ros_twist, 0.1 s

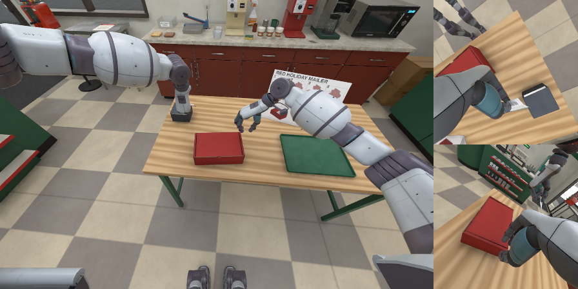R 686 -154 144, 0 0 -100, 8 100 0, 24, tips 21 36 153, 30 80 155, 6 81 155. L 810 162 207, 77 -4 -63, 63 3 77, 0, tips 21 -46 152, 26 -62 154, 9 -56 78. Base. Head 0 52. Camera 137 0 714, 62 0 -79, 0 -100 0

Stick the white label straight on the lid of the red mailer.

right_twist: {linear: {x: 0.000, y: 0.000, z: 0.000}, angular: {x: 0.00, y: 0.00, z: 0.00}}
right_gripper: {position: 0.024}
right_thumb: {thumb_x: 0.000, thumb_y: 0.000, thumb_z: 0.000}
right_index: {index_x: 0.000, index_y: 0.000, index_z: 0.000}
right_middle: {middle_x: 0.000, middle_y: 0.000, middle_z: 0.000}
left_twist: {linear: {x: -0.182, y: -0.150, z: 0.013}, angular: {x: -0.11, y: -0.05, z: 0.18}}
left_gripper: {position: 0.000}
left_thumb: {thumb_x: 0.000, thumb_y: 0.000, thumb_z: 0.000}
left_index: {index_x: 0.000, index_y: 0.000, index_z: 0.000}
left_middle: {middle_x: 0.000, middle_y: 0.000, middle_z: 0.000}
cmd_vel: {linear: {x: 0.000, y: 0.000}, angular: {z: 0.00}}
head: {pan: 0.00, tilt: 0.00}
